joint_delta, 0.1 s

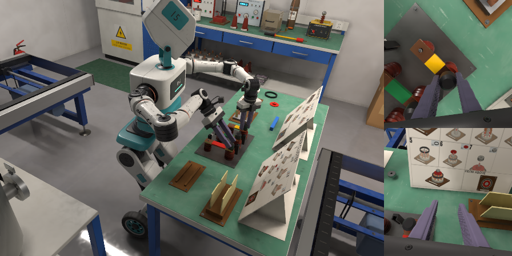R joints 101 46 -92 134 -125 94 96, 486 -183 153, 69 -12 -72, -17 -98 -1, 43. L joints 90 26 -85 84 -91 95 -166, 513 114 68, 0 0 -100, 70 71 0, 33. Torso joints 274. Base. Camera 627 -1262 938, -25 79 -56, 94 33 6

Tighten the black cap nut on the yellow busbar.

R500500500500500500500500 L501498498499501504502515 B500500500
